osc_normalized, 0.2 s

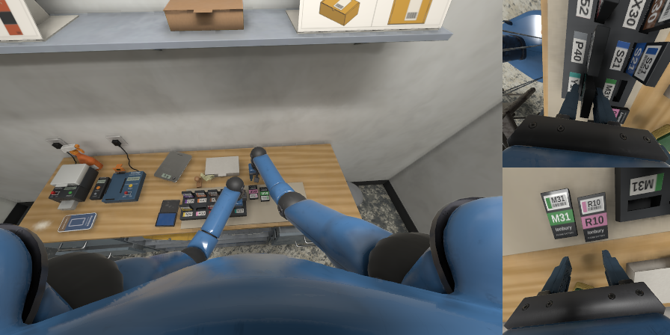R 577 -65 86, 0 0 -100, -4 100 0, 58. L 425 46 81, 0 0 -100, 100 1 0, 29. Base. Camera 100 -4 947, 54 -3 -84, -6 -100 0

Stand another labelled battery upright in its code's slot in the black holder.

[0.000, 0.000, 0.000, 0.000, 0.000, 0.000, -0.24, -0.001, 0.000, 0.183, 0.000, 0.006, 0.007, 0.38, 0.000, 0.000, 0.000]
